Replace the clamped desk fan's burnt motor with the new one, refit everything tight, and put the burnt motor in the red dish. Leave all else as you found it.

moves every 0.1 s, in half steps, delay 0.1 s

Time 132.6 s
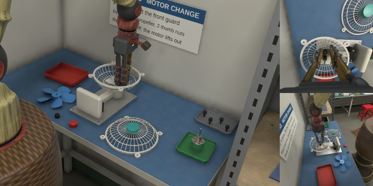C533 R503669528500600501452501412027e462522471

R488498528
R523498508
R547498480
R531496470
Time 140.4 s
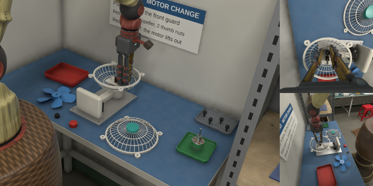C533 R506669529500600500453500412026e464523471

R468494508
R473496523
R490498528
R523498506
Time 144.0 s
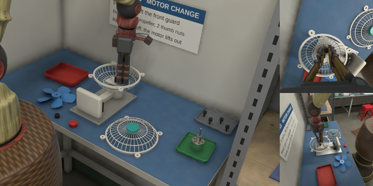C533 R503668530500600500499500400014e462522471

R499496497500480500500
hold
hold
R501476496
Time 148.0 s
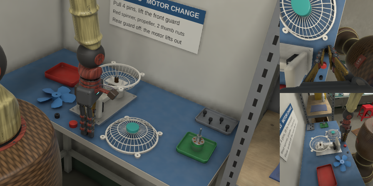C533 R478688474500600500465500406014e458519453

hold
hold
hold
R501486498
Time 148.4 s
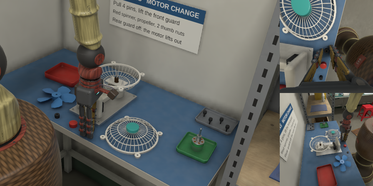C533 R478688474500600500465500406026e458519453

R501468498
R501442498
R499418496
R500402500
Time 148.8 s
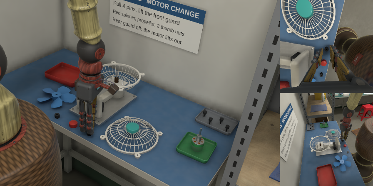C533 R479681474500600500465500406026e454514448

R499402502500502500500
R499422523500514500506
R496450554502530501500
R494474580503542499500
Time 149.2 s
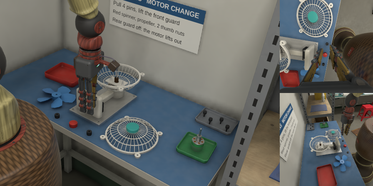C533 R478662476501600501461501408026e442503437

R491488594503550497500
R489492600503552497500
R489492600503554497500
R490492598505554498500
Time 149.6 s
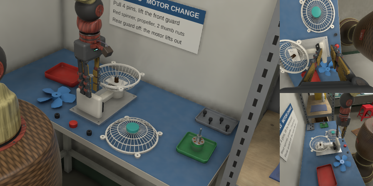C533 R477658496504600501432503427032e441504444

R490492598505554498500
R491492594505552498500
R491494590505550498500
R493500571505540498500
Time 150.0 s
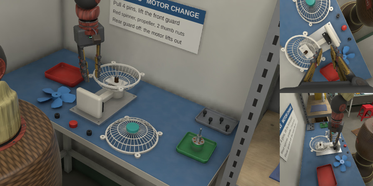C533 R474657517507600501409507459032e441508456

R495510545503524497500
R497512520503512499500
hold
hold
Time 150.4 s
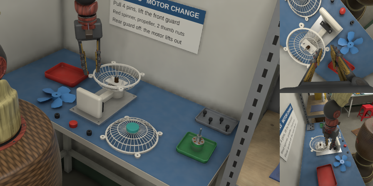C533 R473659529509600501403509479032e441511464

hold
hold
hold
hold
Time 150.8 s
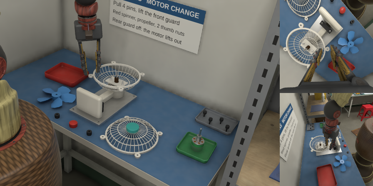C533 R473659529509600502403509479032e441511463

hold
hold
hold
hold
R499496496
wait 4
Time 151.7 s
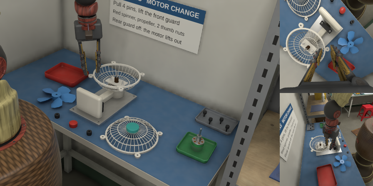C533 R473659528508600502403509479032e441511463

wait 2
R501508498
R500518500
R500522500
R500516500
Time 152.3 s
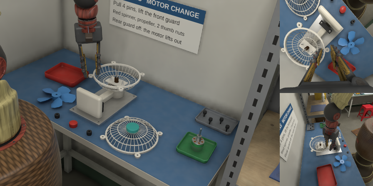C533 R473662529508600502403509479032e442512465

R499508497
R499502496
hold
hold
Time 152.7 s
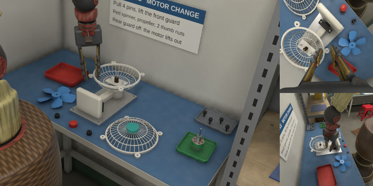C533 R473665529508600502403509479032e442514467

R501496498500500500468
hold
hold
hold
hold
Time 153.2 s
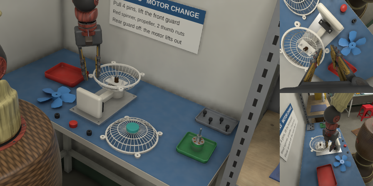C533 R473665529508600502403509479032e443514467

hold
hold
hold
hold
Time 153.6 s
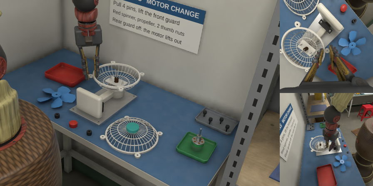C533 R473664529508600502403509479022e443514467

hold
hold
R499484497
R499470497
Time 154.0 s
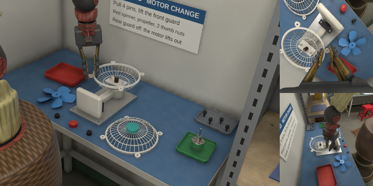C533 R473664529509600502403509479022e443514467

R499462497
R498460495
R497446497
R495432496
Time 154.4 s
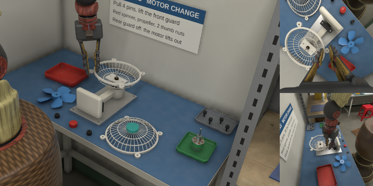C533 R474658529509600502403509479021e441511463

R499430497
R508446494
R535468489
R562488479501502498500
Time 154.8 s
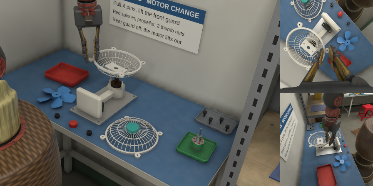C533 R473645528509600502403509479021e438505456

R582500469
R593500464501500496500
R590498465502500494500
R580500470
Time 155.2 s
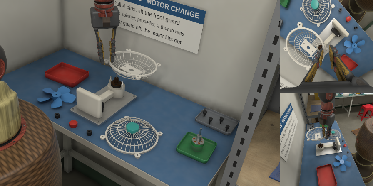C533 R490645523509600502403509480021e444506454

R563512475500500494500
R553530480
R553554480
R556572479501500496500
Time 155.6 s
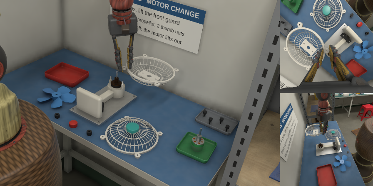C533 R505648518511599503403512480021e451508455

R549588479
R537594483
R523592487
R513582492501500496500
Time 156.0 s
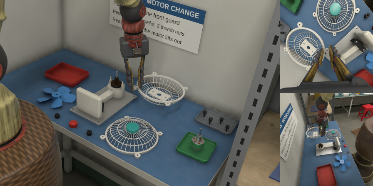C533 R516667514512599503403512480021e463518462

R506560494
R501536496
R499514497
hold
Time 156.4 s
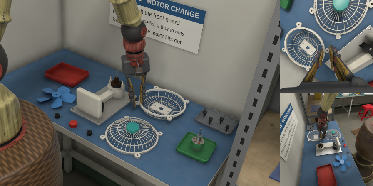C533 R518681513514599503403514480021e469526467

hold
R501500498499500502511
hold
hold
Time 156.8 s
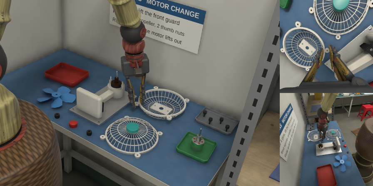C533 R518681513514599503403514480021e469527467

R499500497
hold
hold
R499486497
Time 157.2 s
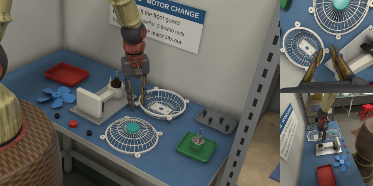C533 R518682513513599503403514480032e469527467

R500470500
R494446504500492500495
R485426512499482502500
R473418523496472505500
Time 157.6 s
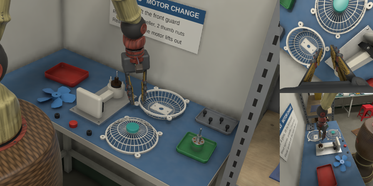C533 R517676514513599503404514477032e466523465

R463420534496462507500
R455430544495452509500
R447440550494444513500
R447454551492440512500
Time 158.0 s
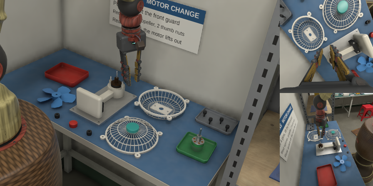C533 R510660521509600503413509452027e459515462

R447472552492440510500
R455492540495452509500
R470508526497468508500
R486512510501484504500
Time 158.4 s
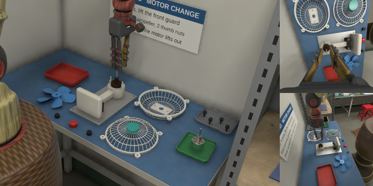C533 R499654532501600499439500421027e455514467

R496506501501494503500
hold
hold
hold
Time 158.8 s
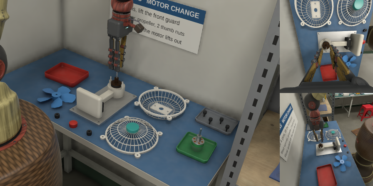C533 R497656533499600499446499416027e456516468

hold
hold
hold
R501514498
R500534500
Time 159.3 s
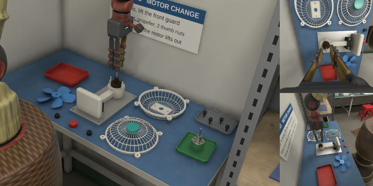C533 R497656534499600499446499416027e456516468

R500546500
R501546498
R499542496
R498536495
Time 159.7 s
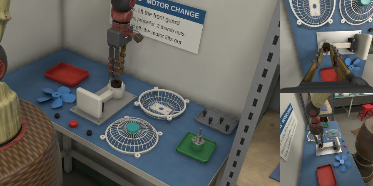C533 R497666534499600499445498416027e458521473

R499520497
hold
hold
R501496498500500500473
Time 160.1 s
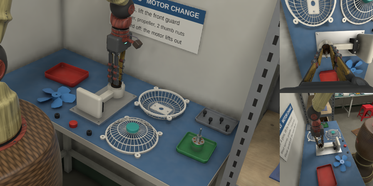C533 R497671534499600499445499416027e460524475

hold
hold
hold
hold
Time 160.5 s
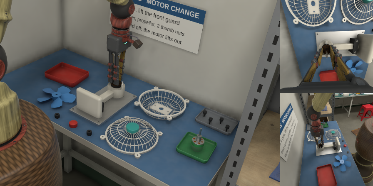C533 R497671534499600499445498416027e460524475

hold
hold
hold
hold
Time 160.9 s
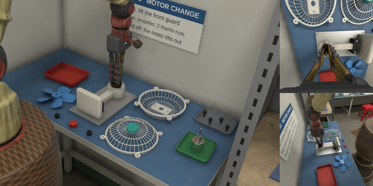C533 R497671534499600499445499416014e460524475

hold
R499494496
R501482496
R501470498
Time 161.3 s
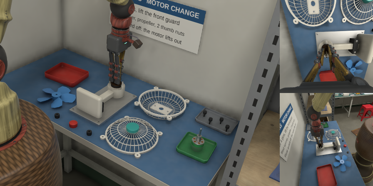C533 R497670534499600499445499416014e460524475

R501462498
R499462497
R501460498
R496460499
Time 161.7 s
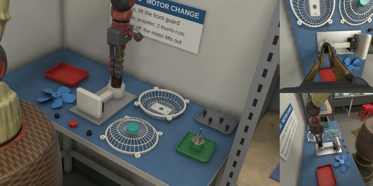C533 R497663534499600499445499416014e458520472

R483454507
R466450518
R441464531
R423486541
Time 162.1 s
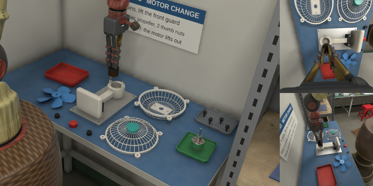C533 R492654537499600499445499416014e454516469

R412506546
R412514548
R414522547
R415526545
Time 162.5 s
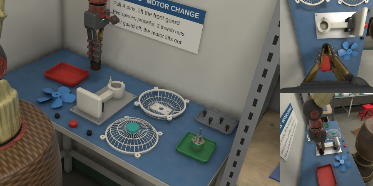C533 R473656548500600498446498416014e446516475

R415528545
R415526545
R417526544
R425524540
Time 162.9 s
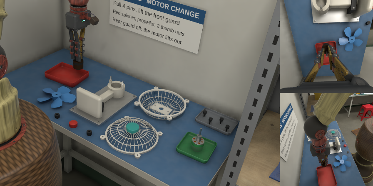C533 R454663558500600498445498416014e438521483

R446524528502500501500
R470524515
R490514505
hold
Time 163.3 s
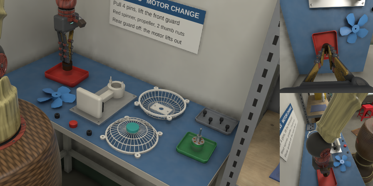C533 R444669564499600498445498416014e433526489

R501494496
hold
R499496497
hold
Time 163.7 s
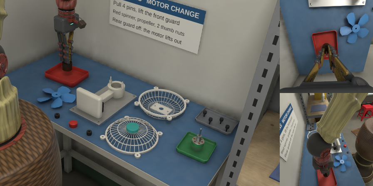C533 R444669564499600499445499416014e433527490

hold
hold
R501516498
R500538500
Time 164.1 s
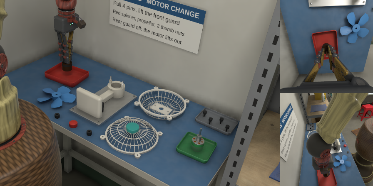C533 R444669564499600499445499416014e433527490

R500544500
R500532500
R501514498
hold
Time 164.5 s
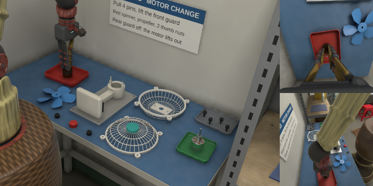C533 R444678565499600499445498416014e434532494

hold
R499498496500500500513
hold
hold
hold
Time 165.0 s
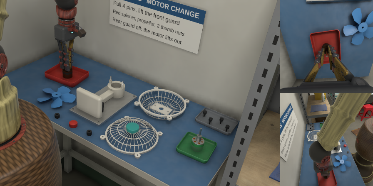C533 R444678565499600499445499416014e434532494

hold
hold
hold
hold
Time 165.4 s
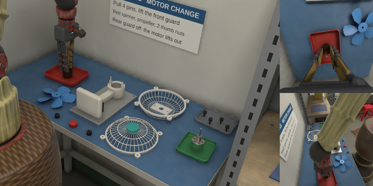C533 R444678565499600499445499416027e434532494

R501484498
R501462498
R501438498
R504424495
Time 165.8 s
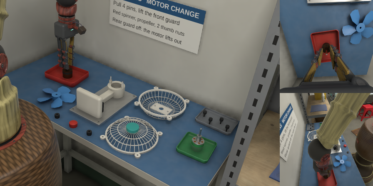C533 R444674565499600499445499416027e434530493

R518434483
R542460464
R566484444
R580494432
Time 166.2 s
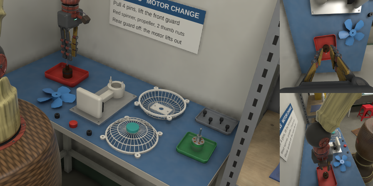C533 R450663560499600499446499416027e435522485

R586494428
R586494428
R586496428
R586496428
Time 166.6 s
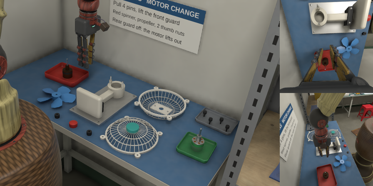C533 R469662545499600500446499416027e443518477

R588496428
R588496427
R587496426
R586494428
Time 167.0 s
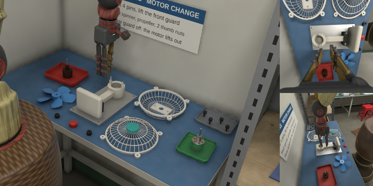C533 R488662529499600500445499416027e452516469

R586496428
R587498426
R588498427
R588496428
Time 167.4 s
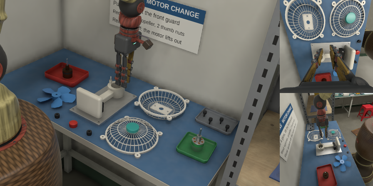C533 R507662514499600500446499416027e460515461

R588496428
R587496426
R587496426
R588496428
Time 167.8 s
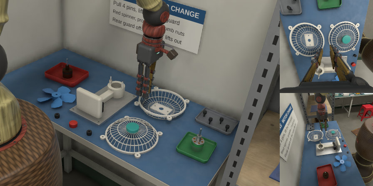C533 R526661499499600499446499416027e469516455

R588496428
R590496429
R588496428
R587498430
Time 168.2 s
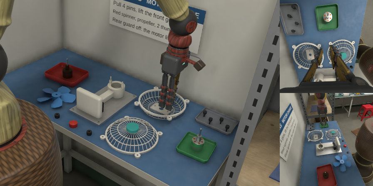C533 R545661483499600499446499416027e479518448

R585496432
R581496435
R567502447
R542512464
